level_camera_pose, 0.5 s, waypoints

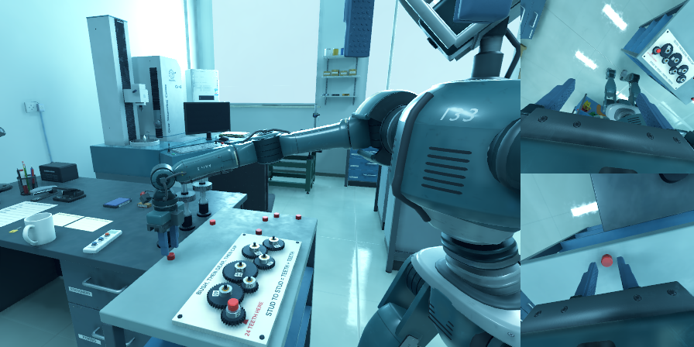R -258 410 722, 1 100 0, 30 0 95, 36. L 92 -46 203, 0 100 0, -15 0 99, 110. Base. Camera 445, 0 26 97, 100 0 0
R435602431501600500530500595036 L523488301500600500485500599110 B500500500

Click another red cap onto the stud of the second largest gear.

R436605430500600499529501596036 B499500500
